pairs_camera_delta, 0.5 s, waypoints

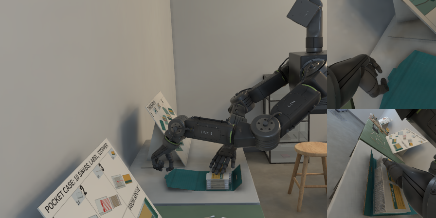R 248 241 1338, -1 100 8, -55 6 -83, 26, tips 47 87 62, 22 122 80, 2 129 85, -15 122 82, -34 103 71. L 3 237 1328, 13 99 10, 87 -7 -49, 7, tips 14 -25 91, 15 -53 92, 5 -36 62, -8 -33 55, -18 -33 50. Base. Camera 532, -7 -98 -19

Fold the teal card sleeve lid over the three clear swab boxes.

R: position x=+2 y=+4 z=+2 rotation rx=+1.5 ry=-0.1 rz=-1.2 grip=-15 thumb thumb_x=+1 thumb_y=+0 thumb_z=+0 index index_x=+0 index_y=+0 index_z=+0 middle middle_x=+6 middle_y=-13 middle_z=+12 ring ring_x=+0 ring_y=+0 ring_z=+0 | L: position x=+6 y=+29 z=+16 rotation rx=-5.3 ry=+2.6 rz=-8.9 grip=-1 thumb thumb_x=+0 thumb_y=+0 thumb_z=+0 index index_x=+0 index_y=+0 index_z=+0 middle middle_x=+0 middle_y=+0 middle_z=+0 ring ring_x=+0 ring_y=+0 ring_z=-1 little little_x=+0 little_y=+0 little_z=+0 | base forward=+0 left=+0 turn_left=+0.0
